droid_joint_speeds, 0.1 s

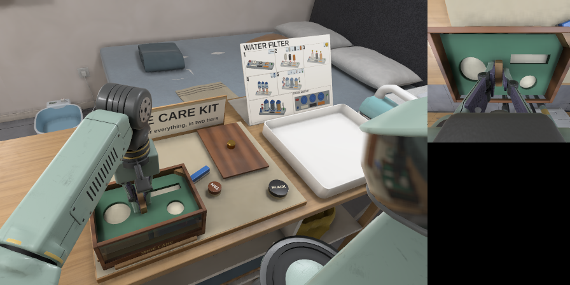R joints -79 107 66 122 63 101 144, 576 86 961, 0 1 -100, -22 -98 -1, 13. Torso joints 591. Base. Camera 201 199 1458, 59 -48 -65, -59 -81 6

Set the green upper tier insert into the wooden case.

[0.00, -0.03, 0.04, 0.04, 0.04, -0.03, -0.02, 0.94, 0.000, 0.000, 0.000, 0.00]
